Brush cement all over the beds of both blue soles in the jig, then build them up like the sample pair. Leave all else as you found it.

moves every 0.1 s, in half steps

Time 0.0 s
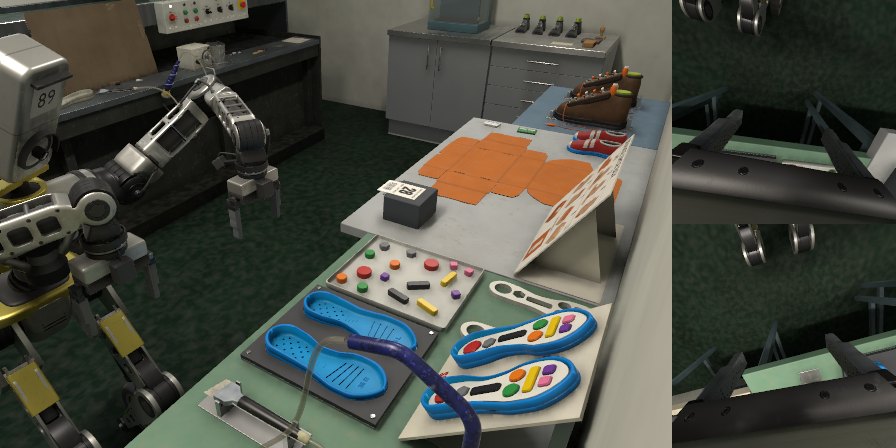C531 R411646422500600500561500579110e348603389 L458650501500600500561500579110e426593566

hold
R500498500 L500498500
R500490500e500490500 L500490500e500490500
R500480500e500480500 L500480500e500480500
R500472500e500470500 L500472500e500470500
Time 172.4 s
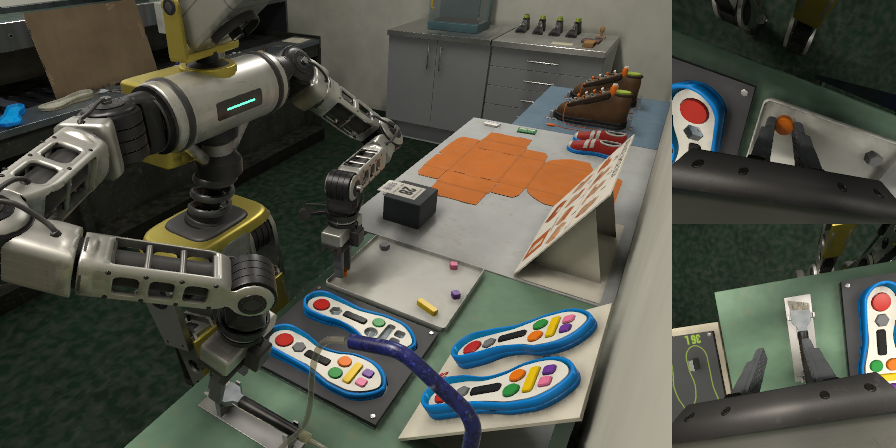C531 R461651385474596514549500587050e409573366 L507671485500600500545500589024e533618552

L512464452500488500500
L512482456500476500500
L509496464500468500500
L510500466500464500500
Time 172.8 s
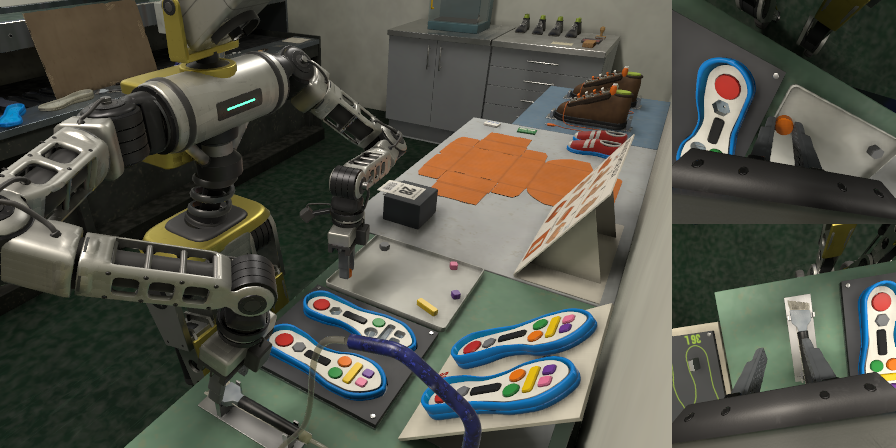C531 R462651385474596514549500587050e409573366 L509666476500600500530500595024e534620543

L511500459500464500500
L513500451500464500500
L515500445499464498500
L516500443499464498500
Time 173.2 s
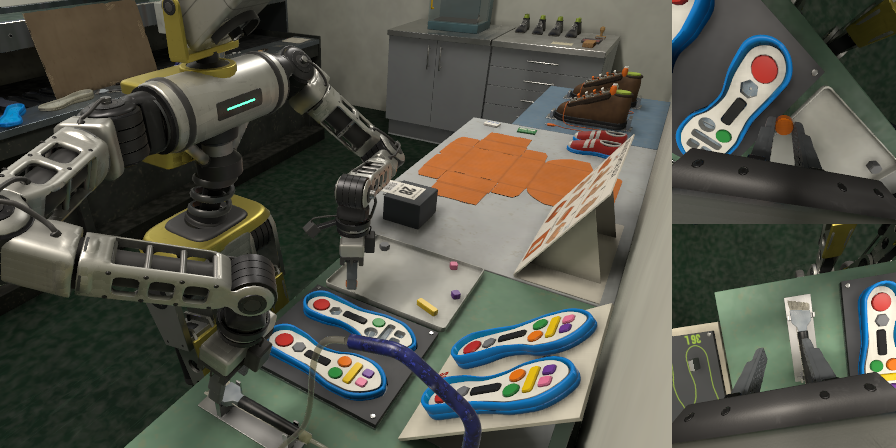C531 R462651385474596514549500587050e409573366 L512666466500600500504500600024e532623534

L515500441500466500500
L515500441500464500500e494502447
L514498448499464498500
L512500456497464499500
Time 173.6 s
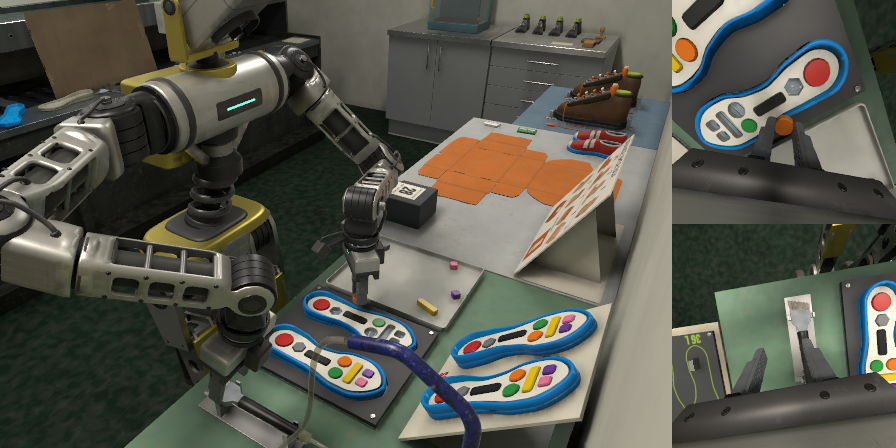C531 R462651385474596514549500587050e409573366 L515666454500600501477499597024e530624523

L511500463498464501500
L507500470500464500500
L507500470500468500500
L511502463499472498500
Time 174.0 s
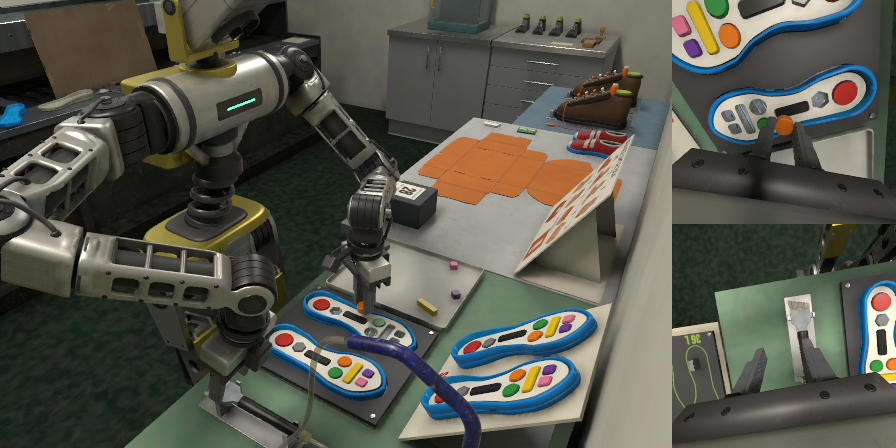C531 R462651385474596514549500587050e409573366 L517666447500600500453499588024e527626517

L512506456499480498500
L513510453
L511510463
L504504482
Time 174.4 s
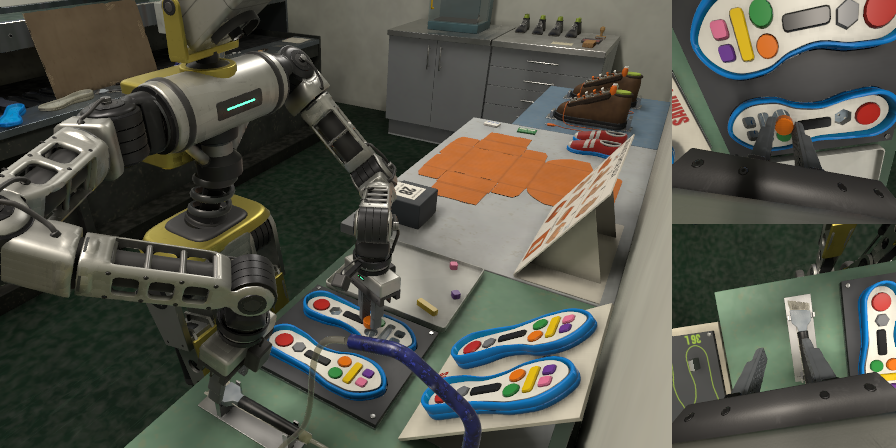C531 R461651385474596514549500587050e409573366 L519668438500600500445500584024e525624509

hold
L500500500
hold
L500506500501500502500
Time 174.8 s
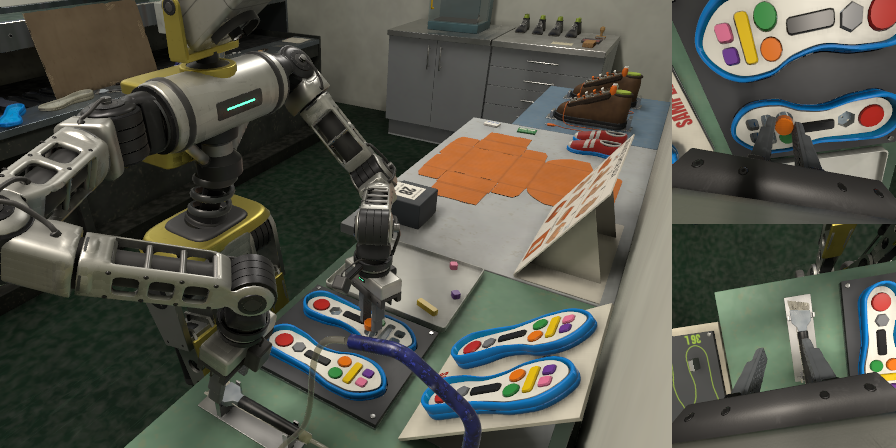C531 R462651385474596514549500587050e409573366 L519668437500600500445500584024e525624508

L501516502
L501522502
L501522502500498500500
L500516500
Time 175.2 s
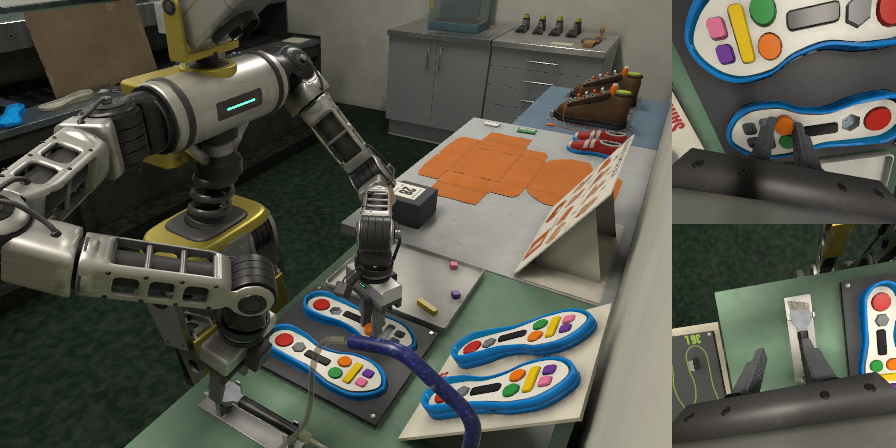C531 R462651385474596514549500587050e409573366 L519672437500600500445499583024e524625509

hold
L500502500500500500510
L500500500500500500507
hold
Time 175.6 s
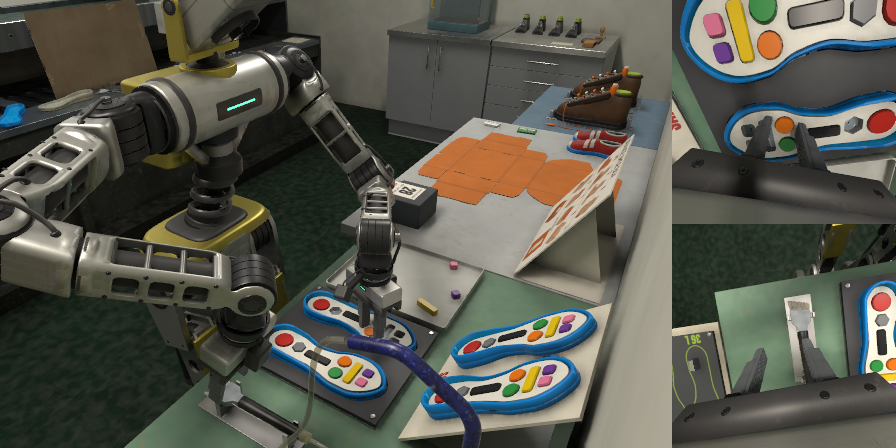C531 R461651385474596514549500587050e409573366 L519673437500600500445499583031e524626509

hold
L500488500
L500470500
L517464512
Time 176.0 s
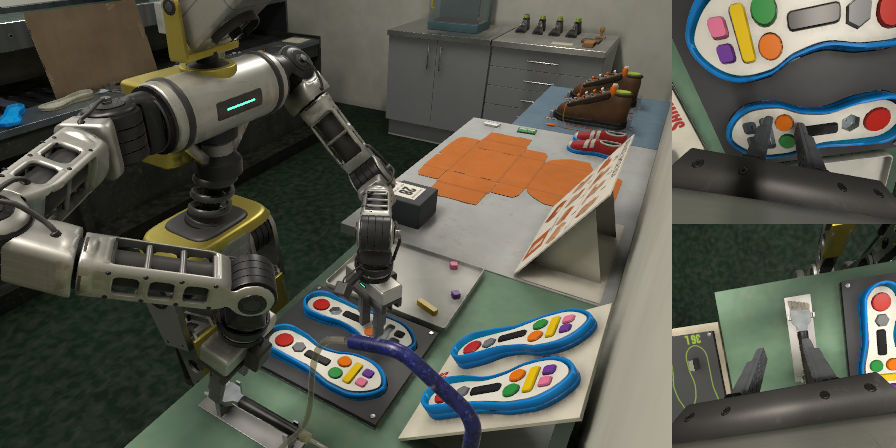C531 R462651385474596514549500587050e409573366 L519670437500600500444499583031e524625509

L548472534e532486533
L575484552500498500533e538484555
L587494562500496500500e536486563
L588500564500494500500e530486564
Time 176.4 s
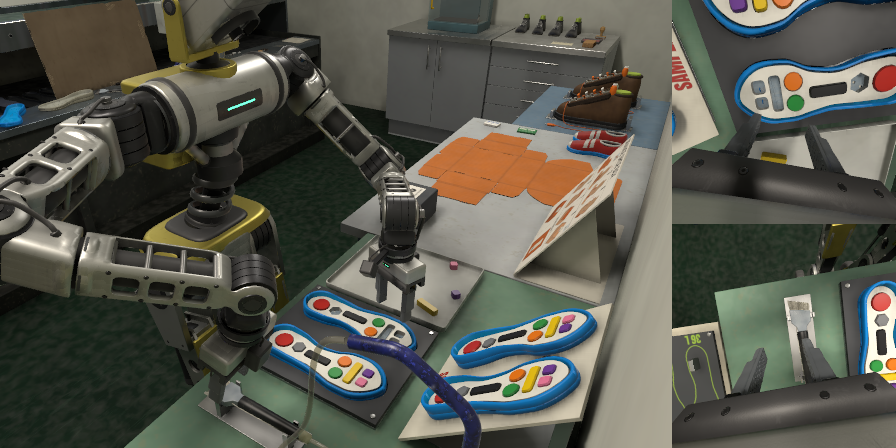C531 R462651385474596514549500587050e409573366 L533666447500600500443500582064e531622518

L588504564500494500500
L577508555500496500500
L560516544
L536516527
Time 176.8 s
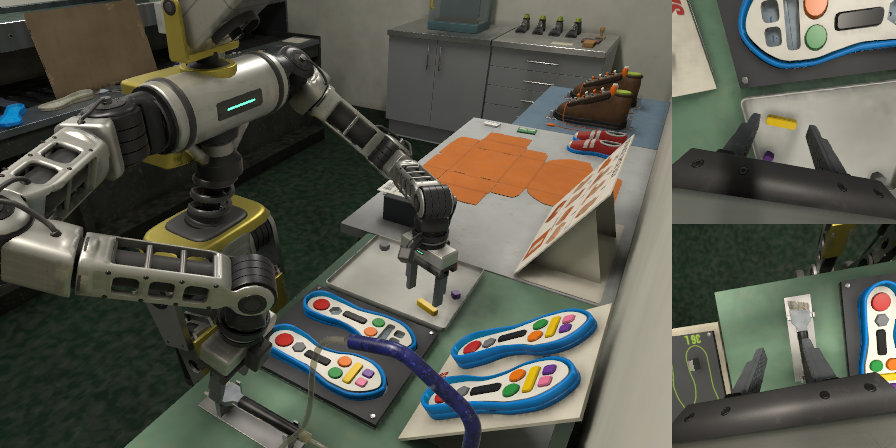C531 R462651385474596514549500587050e409573366 L549668459500600500441500581064e535620529

L514510511
hold
hold
hold
hold
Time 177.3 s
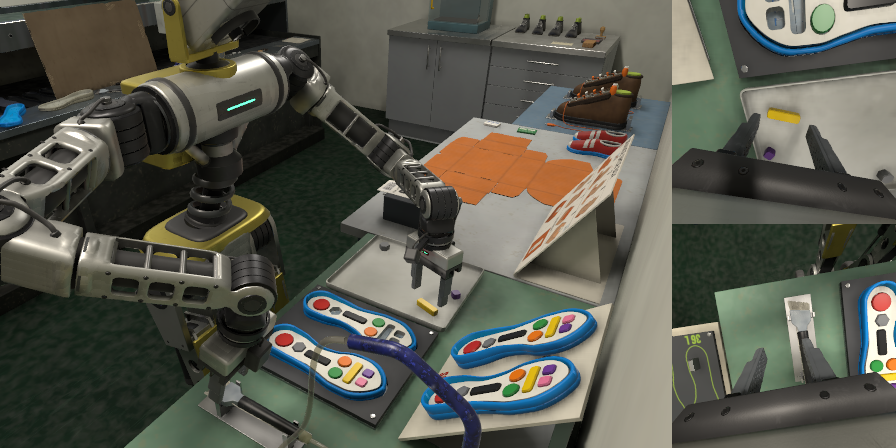C531 R461651385474596514549500587050e409573366 L551669460500600500441500581064e535620530

L499516498
L496532497
L496536497
L499528498
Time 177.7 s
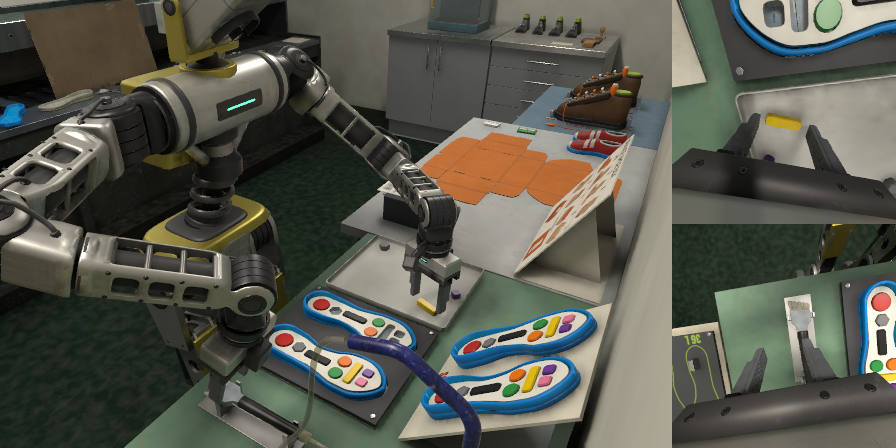C531 R462651385474596514549500587050e409573366 L551674460500600500441500581064e534621530

L500516500
L500506500
hold
L500500500500500500483
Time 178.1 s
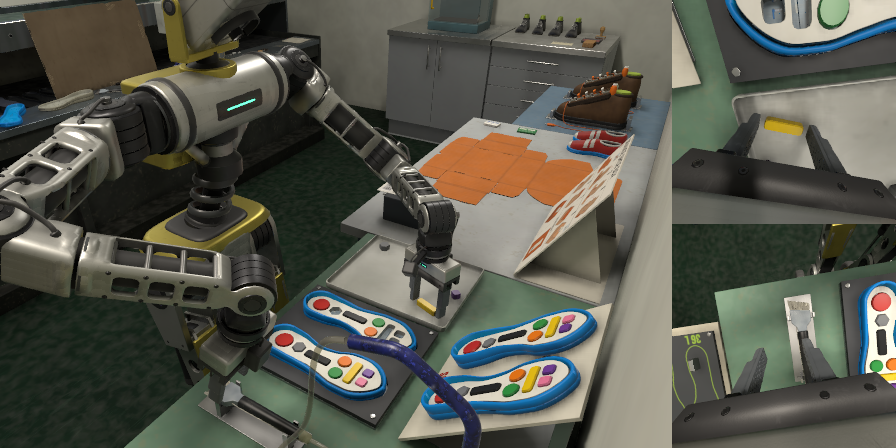C531 R462651385474596514549500587050e409573366 L551676460500600500441500581064e533622530

hold
hold
hold
L500496500500500500494
L500478500
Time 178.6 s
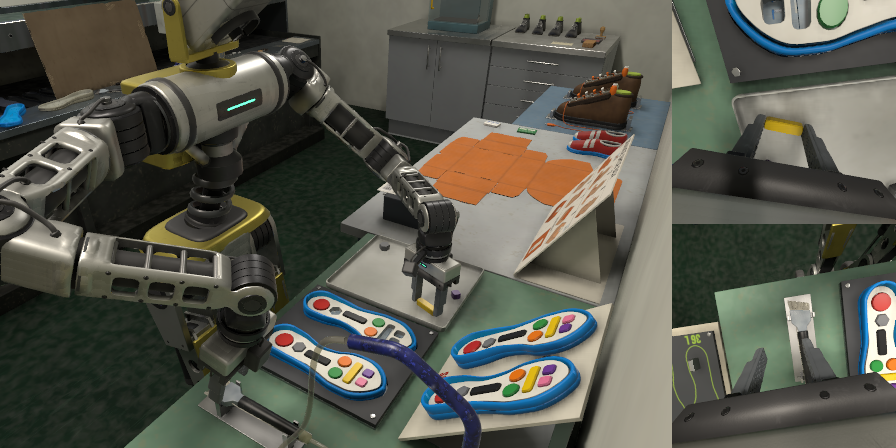C531 R462651385474596514549500587050e409573366 L551676460500600500441500581051e533622530

L498460496
L487454487500504500500
L475460477500510500500
L475474477500522500500
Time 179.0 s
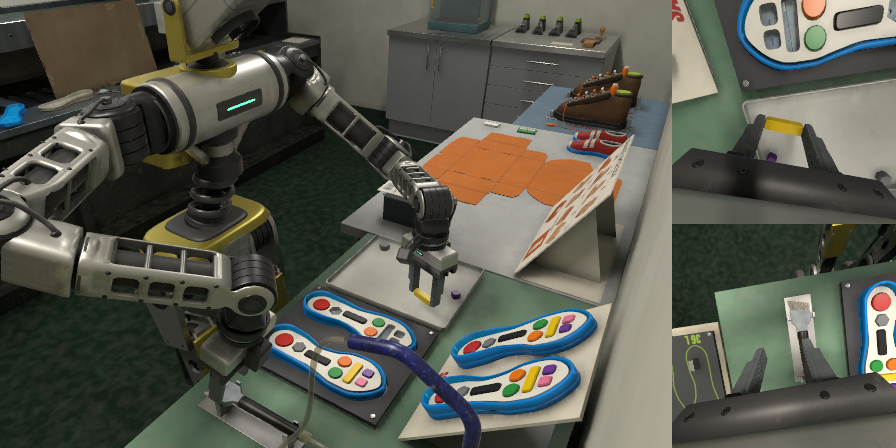C531 R461651385474596514549500587050e409573366 L547667456500600500445500584051e535620528

L482490482500530500500e509488487
L486498485500536500500
L483498484500536500500
L480500483500536500500
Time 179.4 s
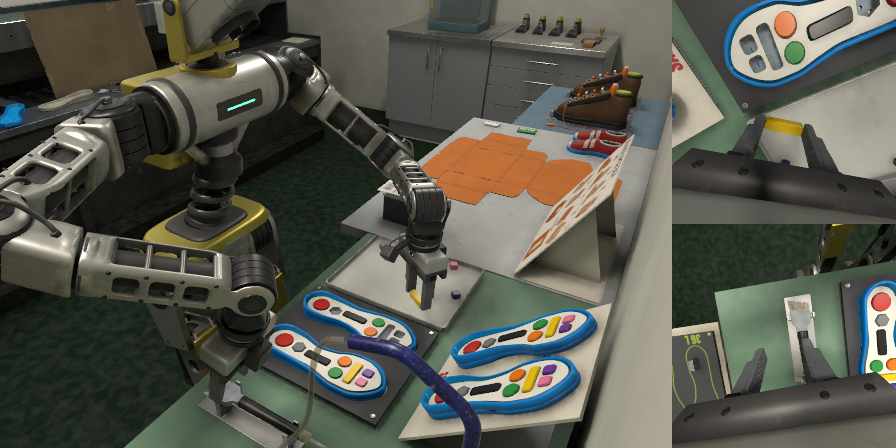C531 R462651385474596514549500587050e409573366 L544666453500600500469500595051e536618525

L481498480500536500500
L481500480500536500500
L479500479500536500500
L476500479500536500500
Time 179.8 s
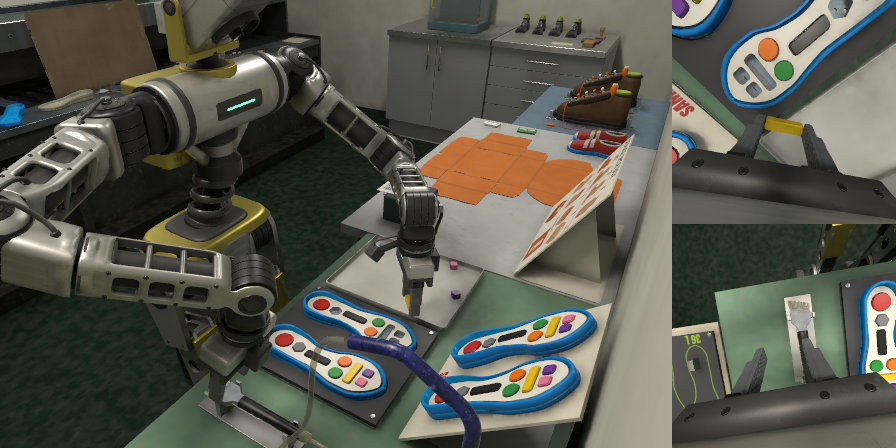C531 R462651385474596514549500587050e409573366 L539666449500600500495500600051e536617521

L478500478500536500500
L481500480500536500500
L484500486500536500500
L487500487500536500500
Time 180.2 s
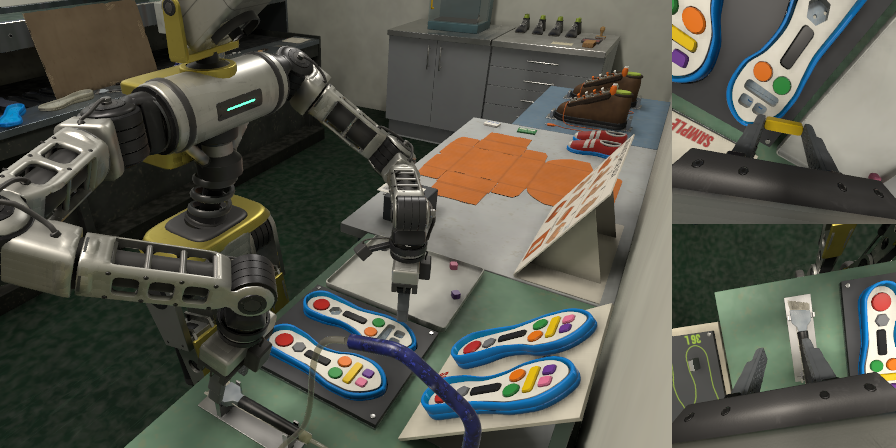C531 R462651385474596514549500587050e409573366 L535666445500600500522500597051e536616517

L487500487500536500500
L487500487500536500500
L487500488501534502500
L484500486501532502500
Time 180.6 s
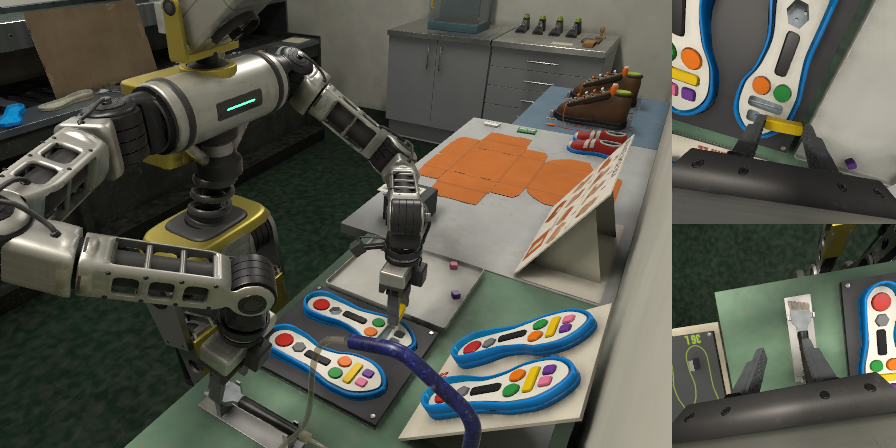C531 R461651385474596514549500587050e409573366 L533666442500600501547500588051e536615514

L479502481500530500500
L473508473499518498500
L471510470500506500500
L479508481e493498481
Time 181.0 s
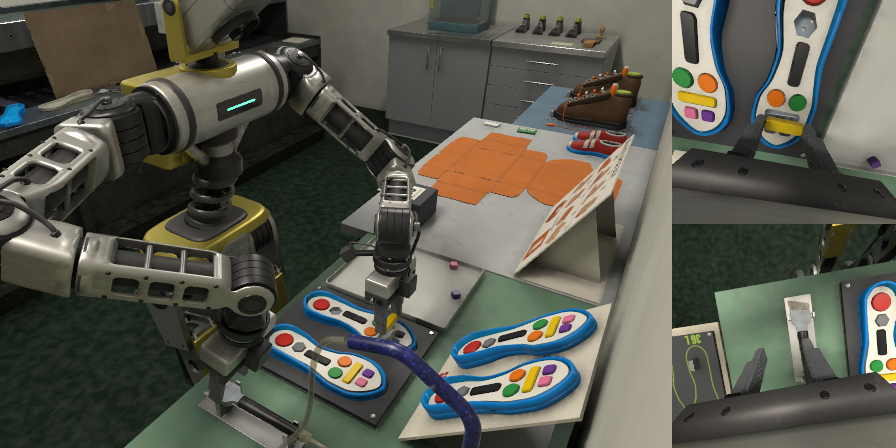C531 R461651385474596514549500587050e409573366 L527668436500600501557500582051e534615509

hold
L500500500
hold
L500502500
L499510503497500499500
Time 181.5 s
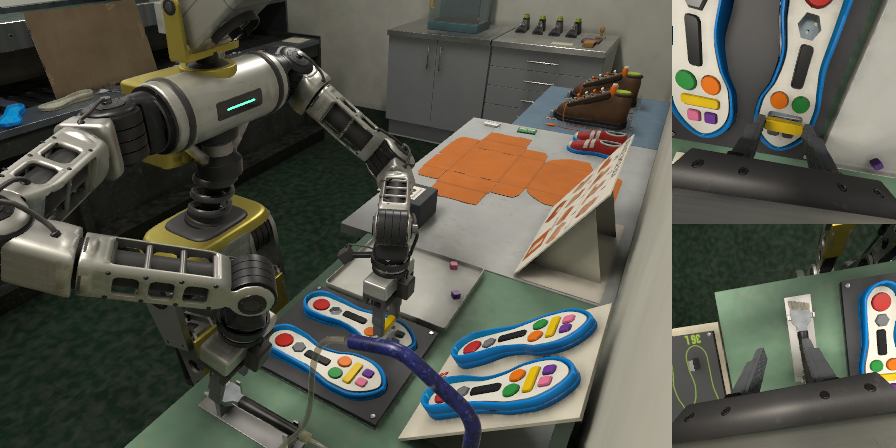C531 R461651385474596514549500587050e409573366 L527668436500600501556500583051e534615508

L498520505
L497522504
L501518502
L502510499
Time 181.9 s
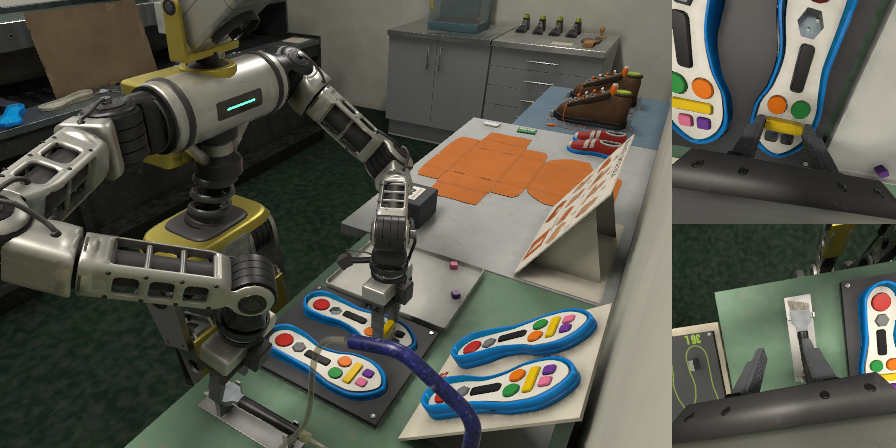C531 R461651385474596514549500587050e409573366 L526672437500600499556500583051e533616509

L500504500500500500510
L500500500500500500507
hold
hold
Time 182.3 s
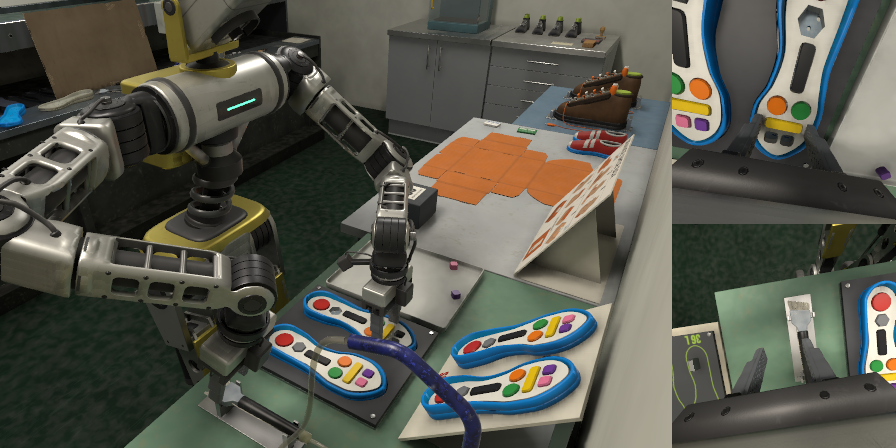C531 R461651385474596514549500587050e409573366 L526672437500600499556500583058e533617509

L500496500
L500482500
L504466504
L520468526500502500500
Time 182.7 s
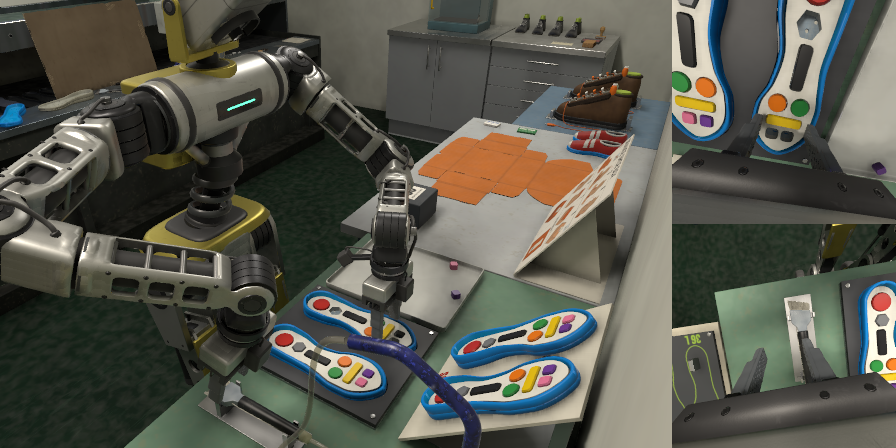C531 R461651385474596514549500587050e409573366 L527669437500600499556500583058e534615510

L535480547500508500472
L538492550500518500500
L532498542500530500500
L536500545500536500500
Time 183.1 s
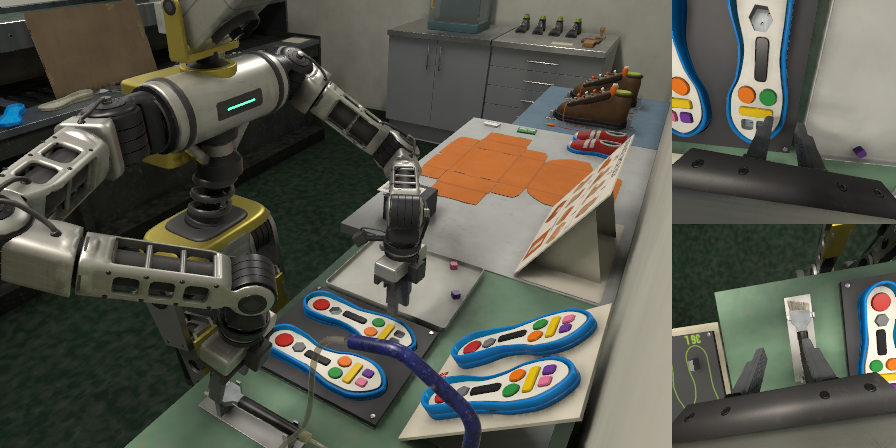C531 R462651385474596514549500587050e409573366 L534666447500600499567501575030e538613519

L543502555502536499500
L550502564502536499500
L555500569500536500500
L556498572500536500500e517470570
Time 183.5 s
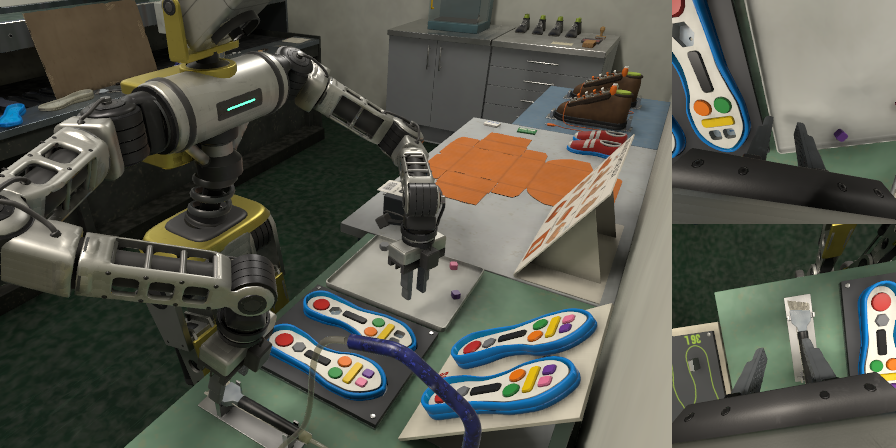C531 R462651385474596514549500587050e409573366 L544666460500600499584500554030e542610532

L556500572500536500500
L556500572500536500500
L556500572500536500500
L555500571502536499500
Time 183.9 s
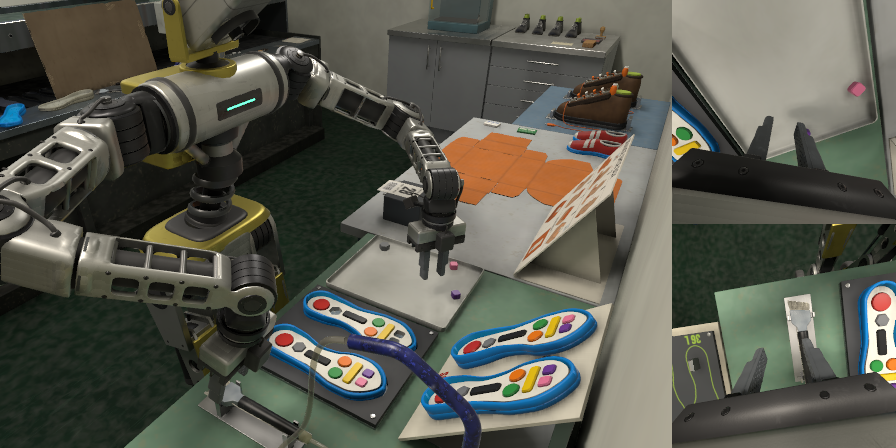C531 R462651385474596514549500587050e409573366 L556666475500600499595500530030e544604547

L554502567502536499500
L541500551500536500500
L527500536500534500500
L526502534500528500500
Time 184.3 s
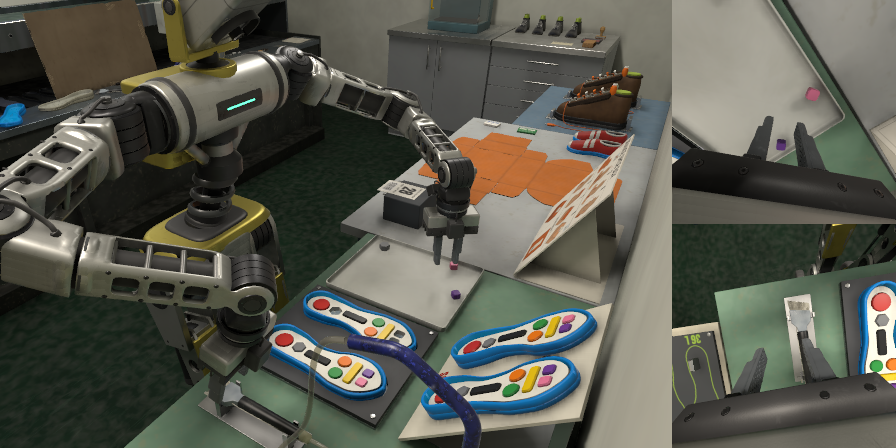C531 R462651385474596514549500587050e409573366 L565666487500600499600500504030e543600555

L533506544502520499500
L536512545502512499500
L529518535500504500500
L515512521
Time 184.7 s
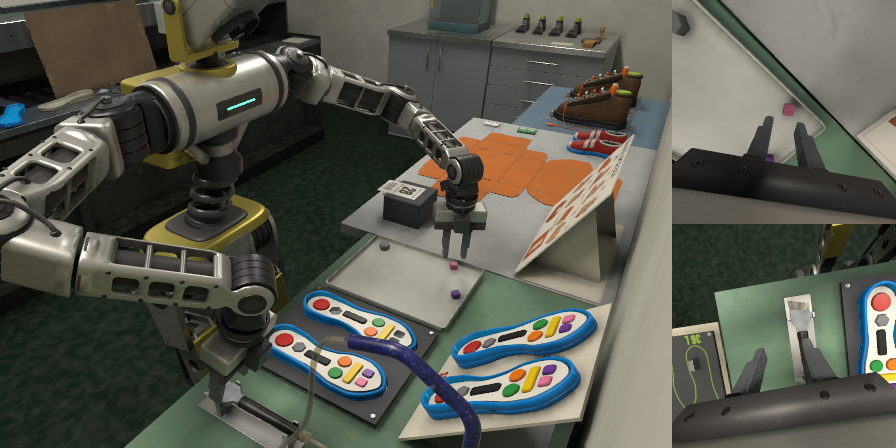C531 R462651385474596514549500587050e409573366 L572669495500600500600500494030e542598559

hold
L500500500
hold
L500504500
